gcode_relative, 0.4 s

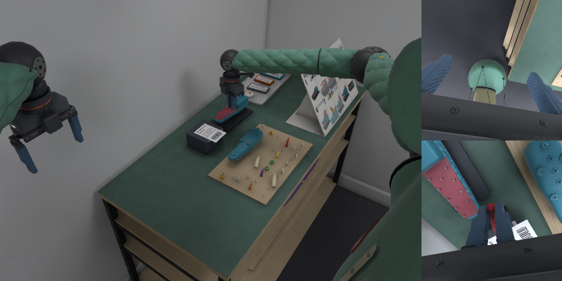R 828 -665 149, -1 -1 -100, -93 37 1, 11. L 783 115 498, 0 0 -100, 0 -100 0, 110. Base. Camera 153 374 1007, 46 -61 -65, -81 -58 -4

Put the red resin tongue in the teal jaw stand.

T1 G91 G1 X50.9 Y-60.0 Z-19.0 A0.4 B-0.3 C13.8 S0.0
